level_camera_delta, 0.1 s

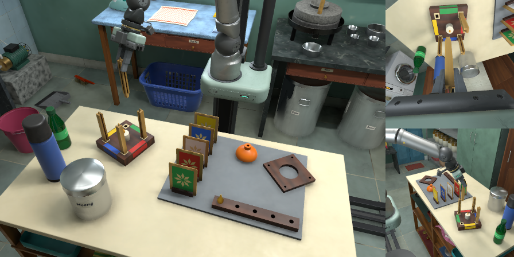R -239 552 912, -30 86 -42, 81 0 -59, 16. Camera 884, 1 67 74, 100 -1 0

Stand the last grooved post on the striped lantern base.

R481545516500502501484
